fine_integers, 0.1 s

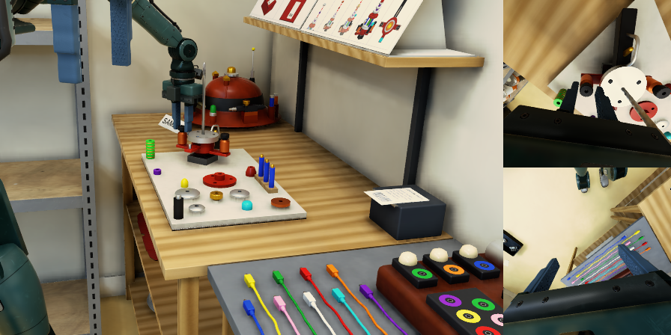R 381 -169 1176, 0 0 -100, 0 100 0, 110. L 184 730 865, 0 0 -100, 90 -44 0, 31. Base. Camera 659 -739 1273, -18 93 -32, 98 20 4
38109,-16887,117611,-7,-31413,-6,11000,18420,73011,86502,26610,16639,-1,3139,0,0,0

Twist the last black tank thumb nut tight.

38102,-16876,117614,-6,-31414,-4,11000,18409,73077,86505,26456,16877,6,3665,-10,9,5
